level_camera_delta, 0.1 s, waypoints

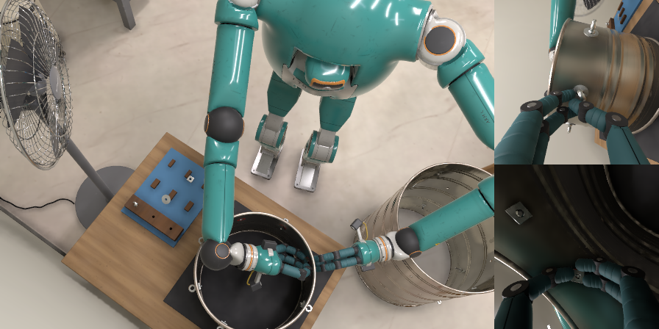R 191 1121 173, 92 39 -4, -29 74 61, 5, tips 0 -12 129, 12 7 130, -12 15 129. L 214 1115 175, -97 0 -23, -4 99 15, 0, tips 0 -2 140, 12 -10 146, -12 0 143. Base. Camera 1253, 4 93 36, 100 -4 0

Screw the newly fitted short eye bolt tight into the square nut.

R500502497500502502497t500502499i500500500m500498499 L497505504456501488501t500494495i500515493m500508497 B500500500
